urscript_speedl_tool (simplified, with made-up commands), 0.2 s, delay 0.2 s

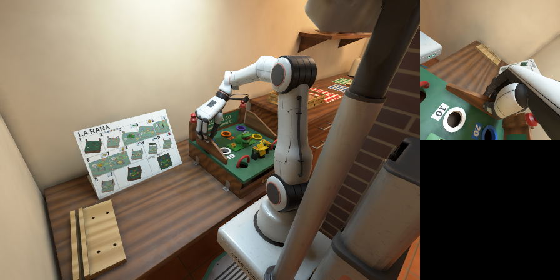R 22 516 868, -2 100 -3, -78 -4 -63, 7, tips 21 53 176, 33 81 178, 8 81 177, -15 61 79, -31 60 72. Base. Camera 705, 3 52 85, 100 -5 0

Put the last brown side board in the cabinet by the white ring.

speedl(in_tool([0.015, 0.000, -0.019, 0.00, 0.00, 0.00]), a=5)
rq_move(231)
set_thumb([0.000, -0.009, 0.002])
set_index([0.000, 0.016, 0.001])
set_middle([0.001, 0.011, 0.001])
set_ring([0.000, 0.000, 0.000])
set_little([0.000, 0.000, 0.000])
set_base([0.000, 0.000, 0.00])
